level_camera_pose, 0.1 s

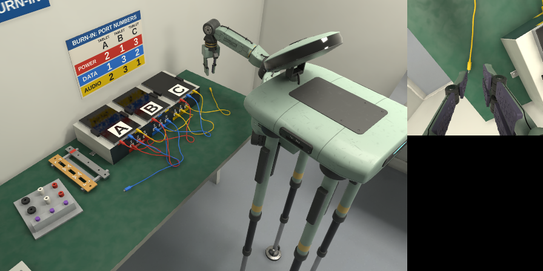R 47 973 1597, -1 100 0, -95 -1 -33, 26. Base. Camera 1125, 1 67 74, 100 -1 0
R512743649499600500405499467026 B500500500

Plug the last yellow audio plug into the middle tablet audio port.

R514754653499600501403499475026
